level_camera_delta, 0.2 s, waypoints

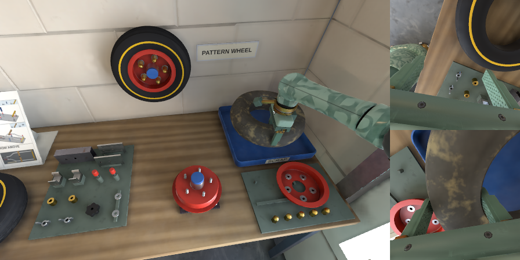R 288 531 472, 0 100 0, 10 0 99, 73. L -590 475 119, 0 100 -1, -32 1 95, 96. Base. Head -9 47. Camera 676, 0 73 68, 100 0 0

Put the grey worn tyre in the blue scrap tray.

R500496501504500499490 L499500499500500500500 B514490500 E499500
